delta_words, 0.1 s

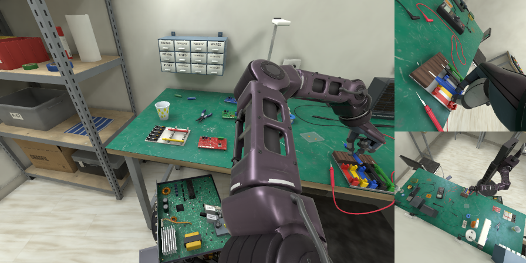R 468 354 394, -3 99 -12, 98 1 -21, 0, tips 12 31 104, 13 47 105, 6 38 53, -9 35 47, -18 35 43. Base. Head -54 36. Camera 444, 0 57 82, 100 1 0

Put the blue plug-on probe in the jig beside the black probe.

R right 37 down 26 near 17 cw 1t501512496i502488495m500499501r500500500l500500500 B500500500
